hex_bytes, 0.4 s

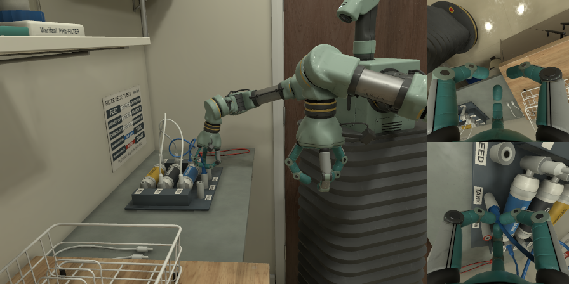R -65 455 1286, -26 96 8, -86 -27 43, 8, tips 0 -12 132, 10 6 131, -11 7 131. L 201 300 693, 0 100 1, -6 1 -100, 32, tips 0 24 133, 21 -13 132, -21 -13 133. Base. Camera 552, -2 27 96, 100 6 0

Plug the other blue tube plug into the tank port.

7FF81E772800800800CC18006D98679408BC89E6BC8C68A07EF800804800800800C5C800800800800800800800800800800800800
